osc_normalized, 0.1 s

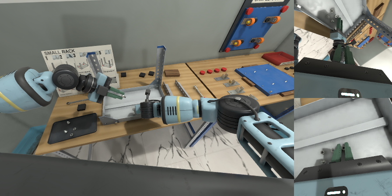R 554 57 19, 64 16 -76, 25 -97 0, 12. L 470 156 209, 28 -68 -68, 65 -38 66, 12. Base. Head 5 49. Camera 142 6 575, 66 5 -75, 8 -100 0

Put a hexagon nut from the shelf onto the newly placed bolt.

[0.014, -0.006, 0.031, 0.013, 0.015, -0.014, 1.00, 0.000, 0.000, 0.000, 0.000, 0.000, 0.000, 0.99, 0.000, 0.000, 0.000, 0.000, 0.000]
